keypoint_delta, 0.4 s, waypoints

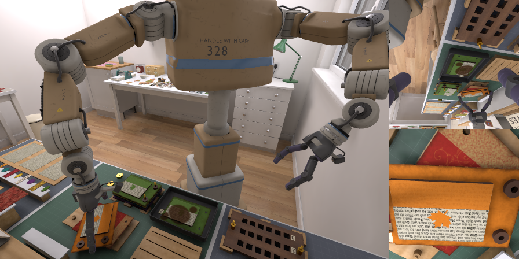R -286 524 364, 0 100 0, 23 0 -97, 126, tips 0 -90 136, 0 89 137. L 267 364 418, -57 82 5, -9 0 -100, 95, tips 0 56 146, 0 -55 147. Base. Camera 560, 1 48 88, 100 -1 0

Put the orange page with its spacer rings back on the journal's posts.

R500519500502501500499501499t500500500i500500500 L500500500500501496501501505t500500500i500500500 B500500500
